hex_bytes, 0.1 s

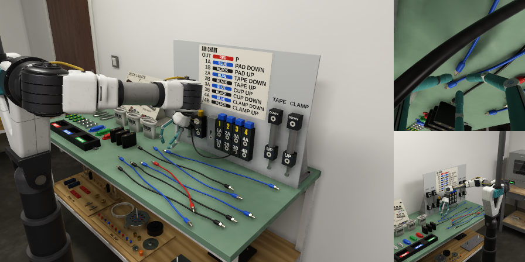R -134 611 1301, -44 87 22, -58 -9 -81, 30, tips 0 -21 200, 18 11 200, -19 11 200. Base. Camera 668, 1 38 92, 100 -1 0

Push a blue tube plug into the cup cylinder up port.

8317FC8627F78017EDD3D800800800800800800800800800800800800
